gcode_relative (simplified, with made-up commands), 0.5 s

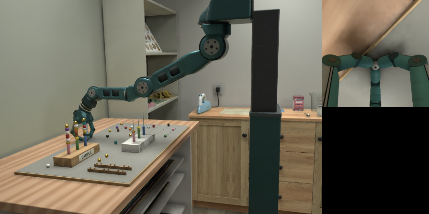R 713 -6 11, 0 0 -100, -97 -22 0, 11, tips 0 -14 137, 12 7 138, -12 7 138. Base. Camera -109 1277 405, 31 -94 -16, -95 -31 -3

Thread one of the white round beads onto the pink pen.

G91 G1 X0.0 Y0.0 Z0.0 A0.0 B0.0 C0.0 S0.0
M100 (thumb) 0.0 4.6 -2.5
M100 (index) -5.5 -3.3 -4.1
M100 (middle) 6.5 -3.3 -5.0
